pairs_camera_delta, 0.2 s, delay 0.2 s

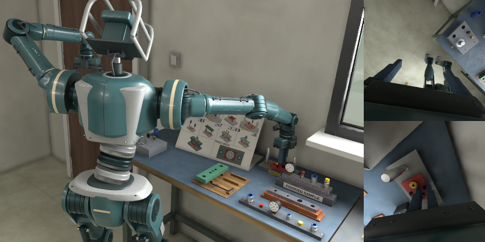R 476 187 1658, -5 94 35, 82 -16 55, 13. L -440 -181 1649, -5 93 36, 98 11 -16, 110. Base. Camera 1597, 5 -93 -36

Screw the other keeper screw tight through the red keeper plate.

R: position x=+1 y=+0 z=+2 rotation rx=+3.1 ry=-52.5 rz=-19.8 | L: position x=+0 y=+0 z=+0 | base forward=+0 left=+0 turn_left=+0.0
